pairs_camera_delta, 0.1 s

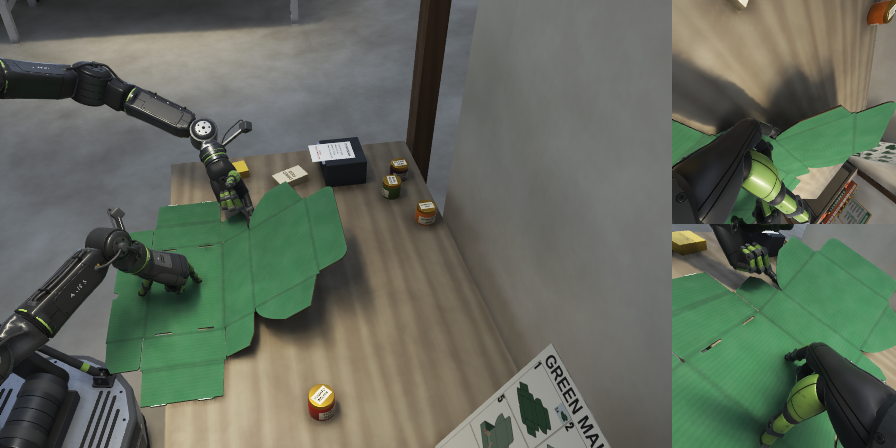R -360 136 1304, -14 64 76, 94 -16 31, 73, tips 13 -15 121, 20 106 124, 5 40 64, -9 37 59, -21 38 54. L -217 -43 1374, 29 58 -76, -34 -68 -65, 75, tips 15 16 122, 18 -108 123, 6 -40 64, -9 -38 58, -21 -37 55. Base. Camera 989, 1 -75 -67

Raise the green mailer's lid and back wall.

R: position x=-1 y=+7 z=+4 rotation rx=-0.8 ry=-0.7 rz=+1.0 grip=+1 thumb thumb_x=+1 thumb_y=+0 thumb_z=+0 index index_x=-1 index_y=+5 index_z=-2 middle middle_x=+0 middle_y=+0 middle_z=+0 ring ring_x=-1 ring_y=+0 ring_z=+1 little little_x=+1 little_y=-1 little_z=+1 | L: position x=-16 y=-5 z=-11 rotation rx=+1.5 ry=+7.1 rz=-5.3 grip=-4 thumb thumb_x=+0 thumb_y=+0 thumb_z=-1 index index_x=-1 index_y=+5 index_z=+2 middle middle_x=+0 middle_y=+0 middle_z=+0 ring ring_x=+0 ring_y=+0 ring_z=+1 little little_x=+1 little_y=+0 little_z=+0 | base forward=+0 left=+0 turn_left=+0.0
